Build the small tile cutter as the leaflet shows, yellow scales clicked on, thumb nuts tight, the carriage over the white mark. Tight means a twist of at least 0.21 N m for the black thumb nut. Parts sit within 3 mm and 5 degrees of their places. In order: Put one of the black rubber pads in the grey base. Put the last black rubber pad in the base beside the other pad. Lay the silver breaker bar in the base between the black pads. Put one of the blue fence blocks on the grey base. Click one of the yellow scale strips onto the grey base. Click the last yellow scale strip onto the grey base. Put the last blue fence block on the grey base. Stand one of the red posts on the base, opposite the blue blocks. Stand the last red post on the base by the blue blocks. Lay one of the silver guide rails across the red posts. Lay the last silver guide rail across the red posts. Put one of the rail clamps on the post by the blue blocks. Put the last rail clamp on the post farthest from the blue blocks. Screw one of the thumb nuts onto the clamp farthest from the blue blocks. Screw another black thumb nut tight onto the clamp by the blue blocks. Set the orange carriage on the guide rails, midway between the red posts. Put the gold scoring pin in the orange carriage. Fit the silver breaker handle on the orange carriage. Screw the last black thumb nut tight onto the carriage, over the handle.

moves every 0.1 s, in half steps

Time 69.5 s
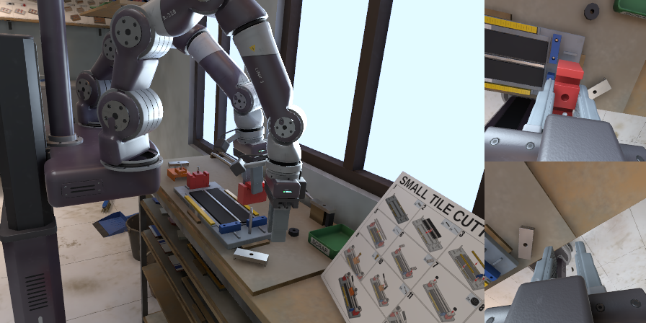C518 R522591414500600501512501401028e484476425 L511587463511599508551501414030e453492487

L501502489498502499500
hold
hold
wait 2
L496508500
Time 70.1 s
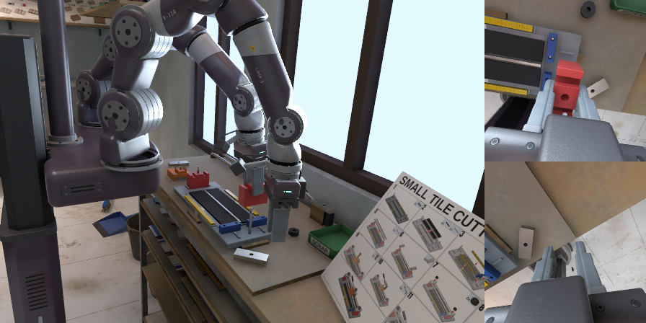C518 R522591414500600501512501401028e484477425 L512587462511599507550501414030e453493486

L496516500
L496518500503500499500
L497518501
L497528501
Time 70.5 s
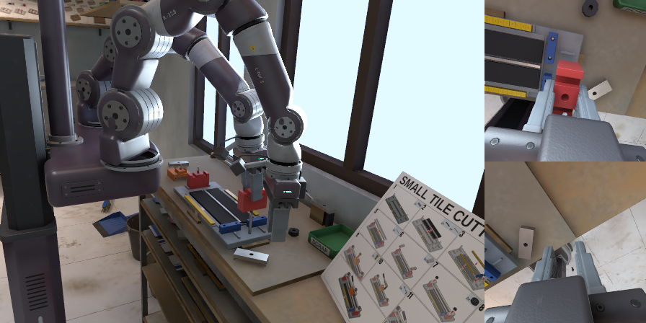C518 R522591414500600501512501401028e484477425 L511591462511599509550502414030e454496485

L497538501
L497544501
L497544501
L497546501
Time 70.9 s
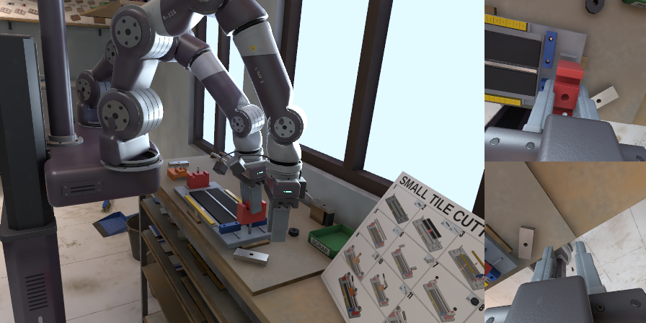C518 R522591414500600501512501401028e484476425 L511600462511599509550502414030e456501483

L497544501
L497530501
L497516501
L497510501
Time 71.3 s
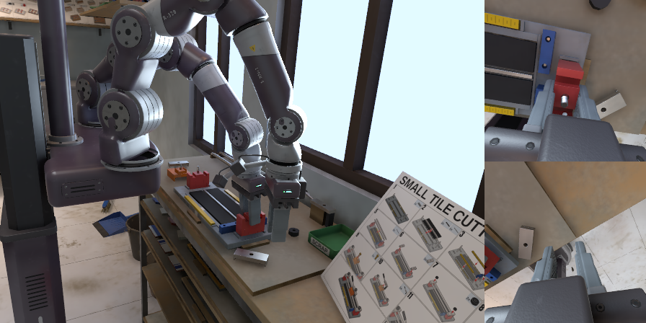C518 R522591414500600501512501401028e484476425 L511608462511599509550502414030e458506483

L497510501
hold
hold
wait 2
L497500501500500500517
